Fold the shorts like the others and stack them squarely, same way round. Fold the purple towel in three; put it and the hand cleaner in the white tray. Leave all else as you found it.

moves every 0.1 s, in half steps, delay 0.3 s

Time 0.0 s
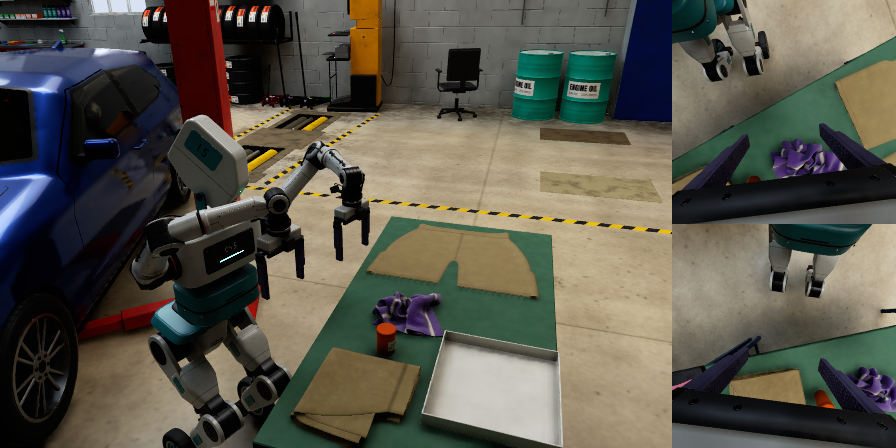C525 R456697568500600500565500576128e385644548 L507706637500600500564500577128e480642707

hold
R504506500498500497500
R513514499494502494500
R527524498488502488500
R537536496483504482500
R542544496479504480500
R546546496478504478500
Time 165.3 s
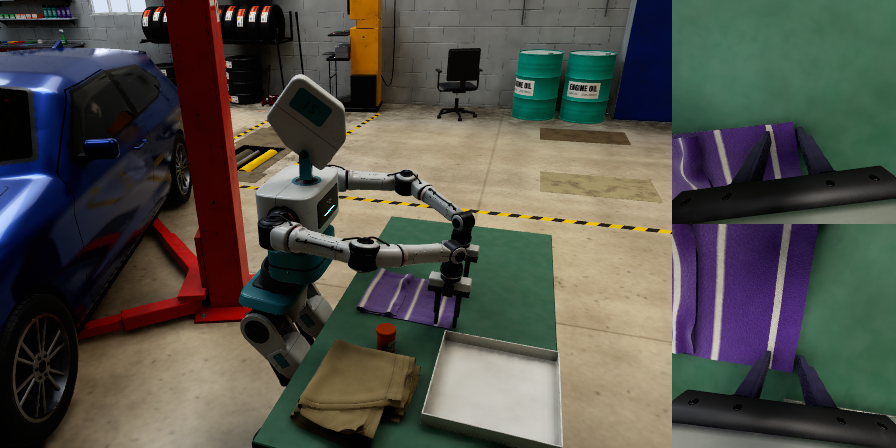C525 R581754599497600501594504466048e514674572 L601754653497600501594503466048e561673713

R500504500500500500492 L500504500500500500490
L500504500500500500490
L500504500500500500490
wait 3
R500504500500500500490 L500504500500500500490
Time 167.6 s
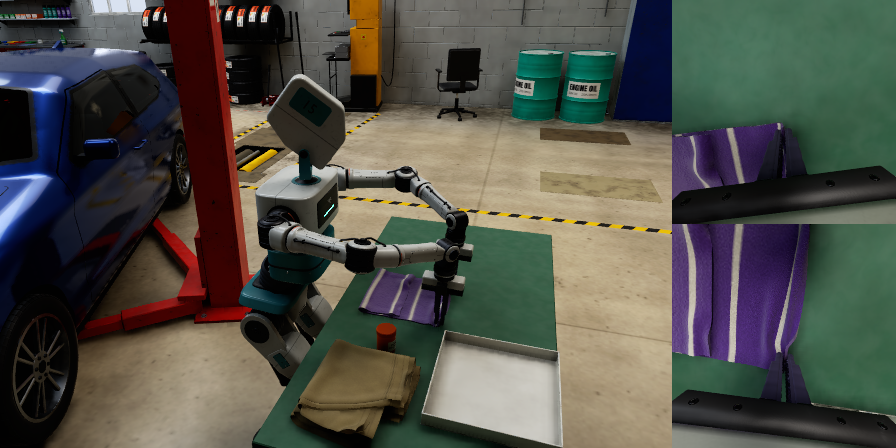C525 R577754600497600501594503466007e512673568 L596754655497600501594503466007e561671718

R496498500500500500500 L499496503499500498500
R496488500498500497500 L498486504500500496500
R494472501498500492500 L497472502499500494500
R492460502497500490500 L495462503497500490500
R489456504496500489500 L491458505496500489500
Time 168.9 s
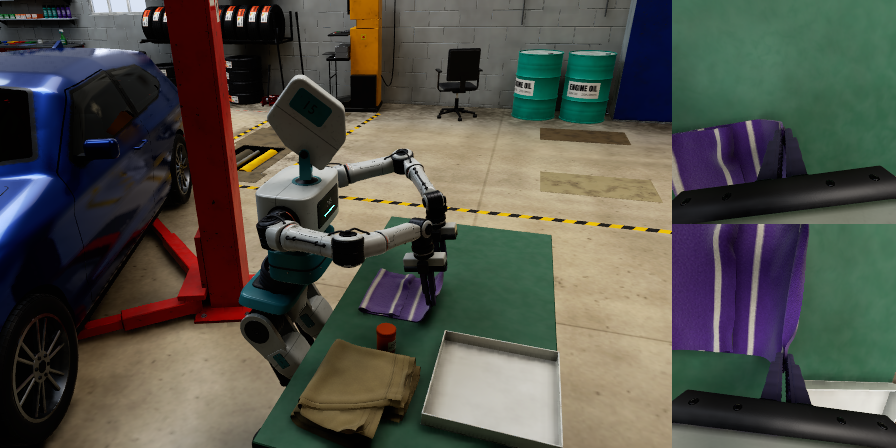C525 R570737603517598494592482466007e503661558 L589737657517598494592482466006e560659733

R487490505497500495500 L488492507499500494500
R492498502498500497500 L495496503500500496500
hold
L500500500
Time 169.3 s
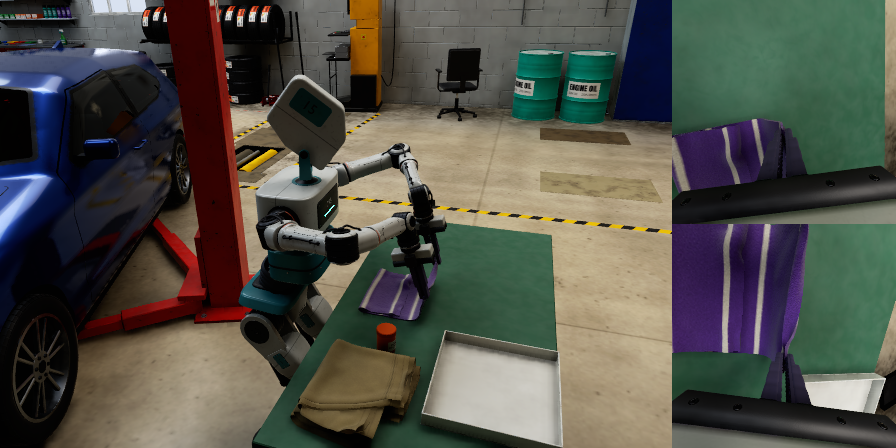C525 R565732606528595490590470467007e499658555 L584732660528595489590470467006e558655741

hold
R500500500 B499500500
B491500500
B477500500
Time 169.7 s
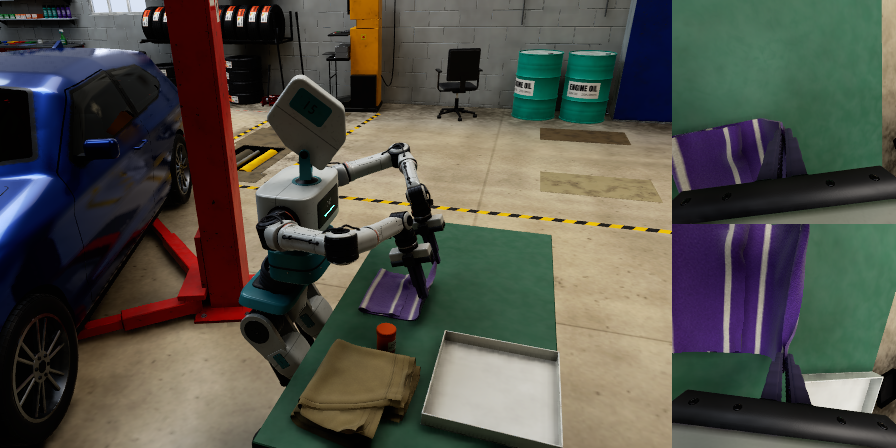C525 R564732606529595489589469467007e499657554 L584732660529595489589469468006e557655741

B462500500
B452500500
B448500500
L500500500500500500500 B452500501
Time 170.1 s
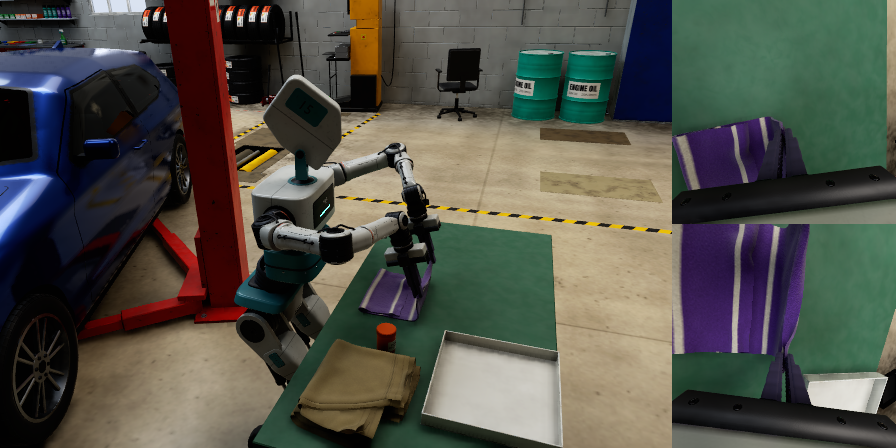C525 R560732607529595490589469467007e494657556 L580732662529595490589469467006e553655743

B461500501
B475500500
hold
hold
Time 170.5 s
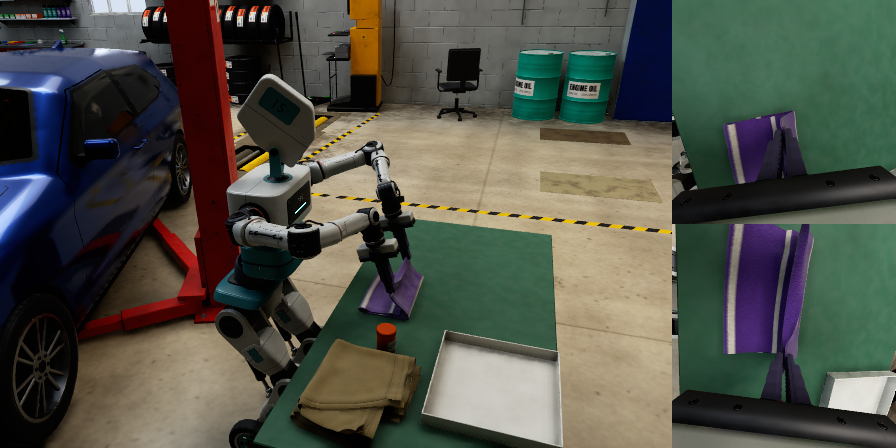C525 R537731616529595489589469468007e474657563 L556731670529595489589469468006e532655750

hold
hold
R498498501
hold
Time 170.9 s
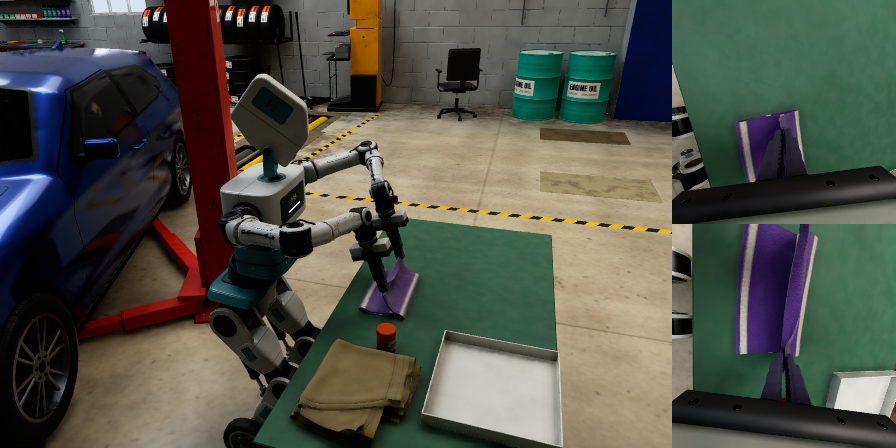C525 R533732616529595489589469467007e468657565 L553732671529595490589469468006e526655752

hold
hold
R494504501497500495500 L497504502499500494500
R490508503496500489500 L491510505495500487500
R484514505493500481500 L485514509492500479500
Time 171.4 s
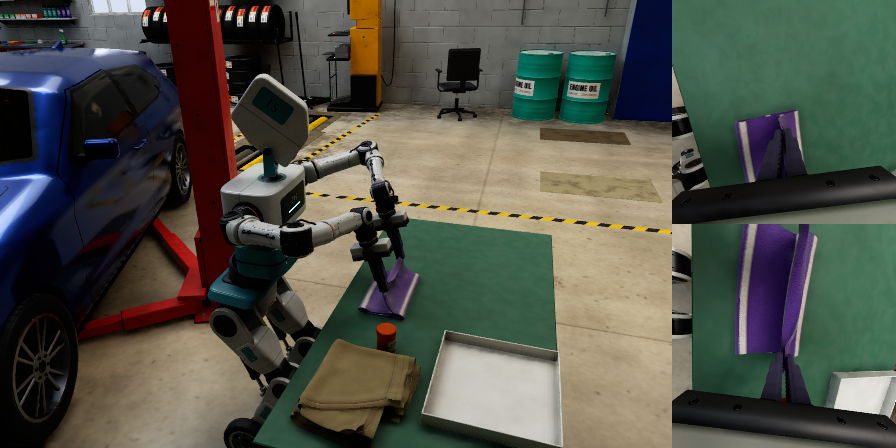C525 R533732617529595489589469467007e468657565 L553732671529595490589469468006e527655752

R479522508489500474500 L481520511492500475500
R477526509488500472500 L478526511490500471500
R477528509487500470500 L478528511489500469500
R479530508487500470500 L480530510489500469500
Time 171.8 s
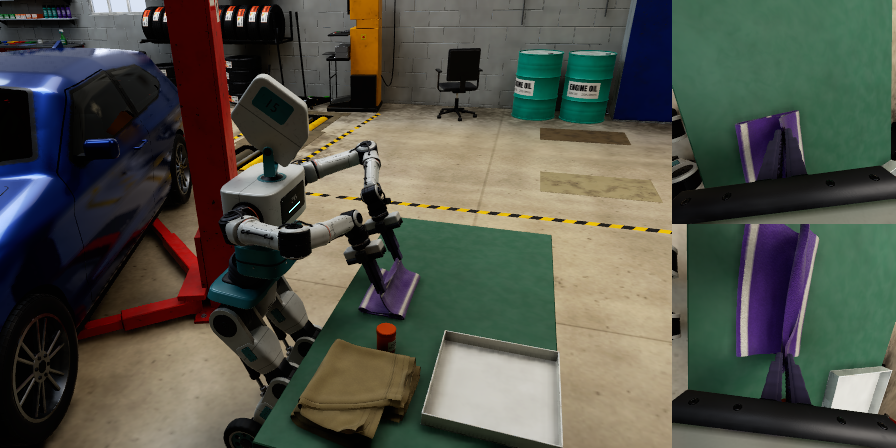C525 R531734618540591486585458469007e467658564 L550734672540591486585458469006e526656754

R482532508489500469500 L482530508489500469500
R483530507490500471500 L483530507487500470500
R485528506489500474500 L487528505488500472500e509544480
R489524504491500477500e527536530 L490522503491500477500
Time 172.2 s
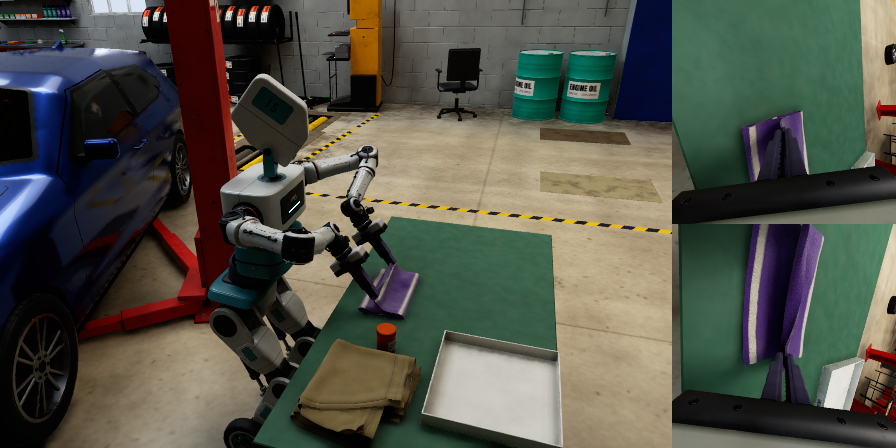C525 R526740619557579479575439473006e469663565 L546740674557580480575439472006e527661756

R490518503494500482500 L492518502493500481500
R495510503496500489500 L494512501495500487500
R497508502496502493500 L496506500498500492500
L498502501
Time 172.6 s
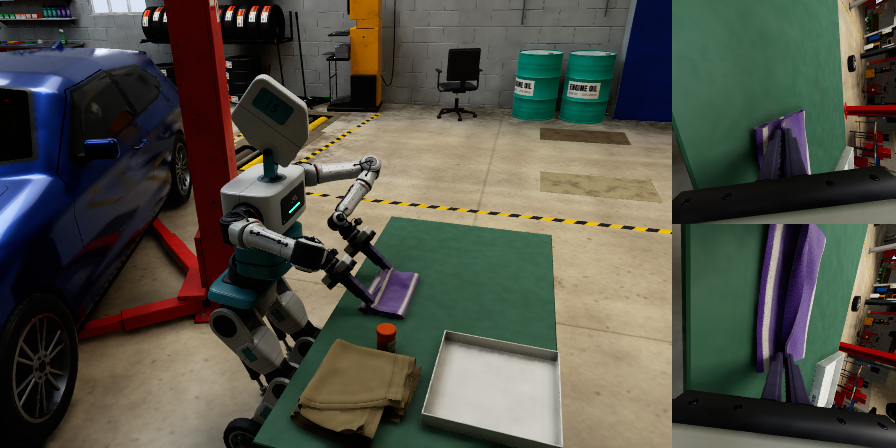C525 R523747621573563474559422479006e474672570 L542746675573563473559423478006e528671752

R500502500499500498500
hold
hold
L500500500
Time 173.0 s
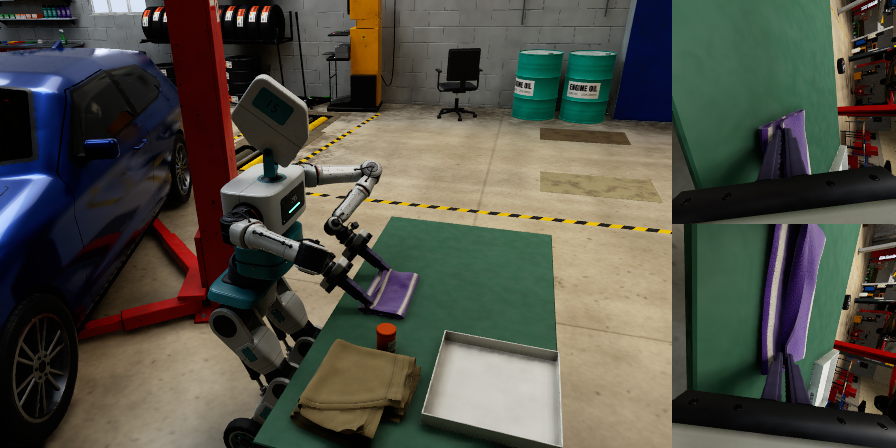C525 R522748621576559472555419480006e477675573 L542748675576559472555419480006e529676750

hold
R497498499500500500512 L498498501500500500512
R496496500 L497496502
R494494501501500502500 L495494503500500500513
R490494503 L490496503501500502500
R485496506502500508500 L484496505502500508500
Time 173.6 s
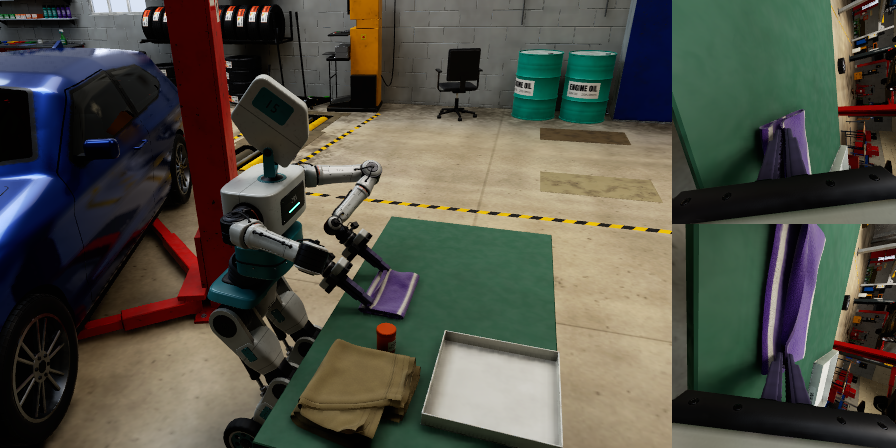C525 R522748621576559473555419480006e477675573 L541748676576559472556419480006e529676750

R478498511505500516500 L477496509505500516500
R471498510508500521500 L472498512508500521500
R469498511510500524500 L469500511509500523500
R468500512511500526500 L468502512510500524500
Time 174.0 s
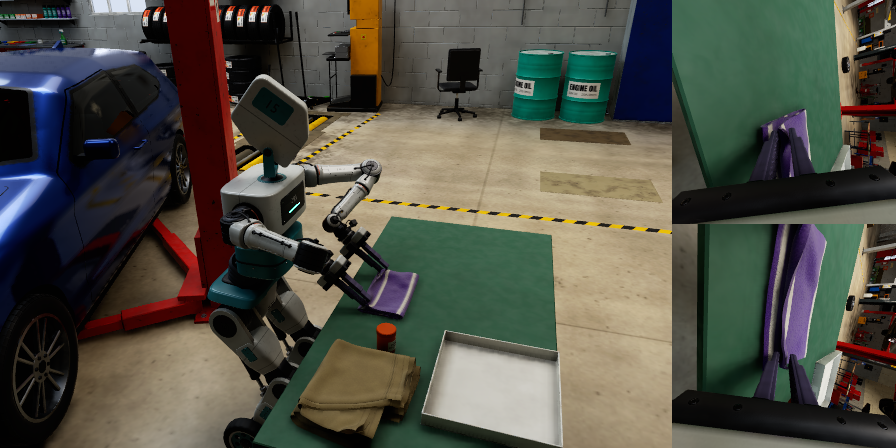C525 R519747622573563474559422479018e476674572 L538747677573563473559422479019e529675751

R468502512511500526500 L468502512512500528500
R468502512510500529506 L469500511513500530505e495470512
R472498512511500531500 L472498512511500531500e493468511
R479492508511500531518 L479492508510500529517
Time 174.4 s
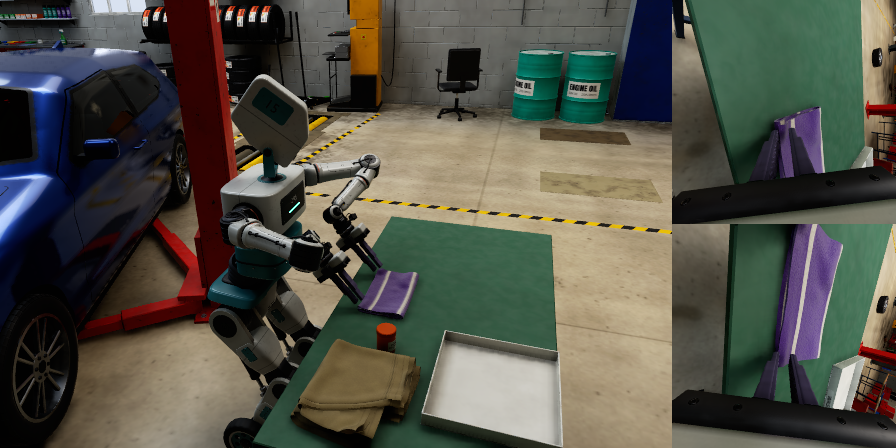C525 R512746625560577479572436474018e473671569 L531747679560577478572436474019e528670754

R489484504510500529500 L487484505512500528500
R498476501512500528532 L497476502512498528520
R506470499511500526500 L505470497510498529500
R506476499508500521500 L505476497506500522500
